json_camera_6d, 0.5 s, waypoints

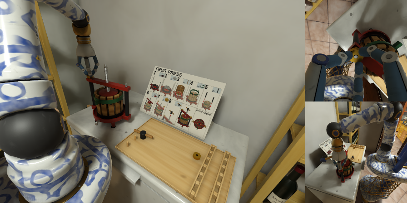R -328 -146 738, -6 86 50, 98 15 -14, 20, tips 0 -16 143, 20 3 144, -11 13 144. Base. Camera 514, 5 -86 -50
{"arm": {"position": [-0.328, -0.146, 0.738], "rotation": [0.193, -0.486, 0.852, 0.979, 0.148, -0.137], "gripper": 0.020, "thumb": [0.000, -0.016, 0.143], "index": [0.020, 0.003, 0.144], "middle": [-0.011, 0.013, 0.144]}, "base": [0.000, 0.000, 0.000]}

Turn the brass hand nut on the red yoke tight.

{"arm": {"position": [-0.328, -0.142, 0.742], "rotation": [0.383, -0.444, 0.810, 0.922, 0.235, -0.307], "gripper": 0.006, "thumb": [0.000, 0.006, 0.130], "index": [-0.014, -0.009, 0.120], "middle": [0.014, -0.009, 0.121]}, "base": [0.000, 0.000, 0.000]}
